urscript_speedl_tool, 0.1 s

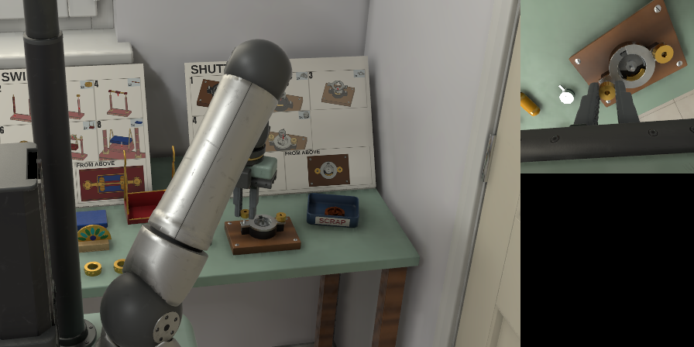R 8 923 1481, 0 100 0, 97 0 -26, 18. Camera 995, 2 49 87, 100 -4 0

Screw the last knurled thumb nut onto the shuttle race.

speedl(in_tool([0.003, -0.002, 0.032, 0.00, 0.00, 0.00]), a=5)
rq_move(255)
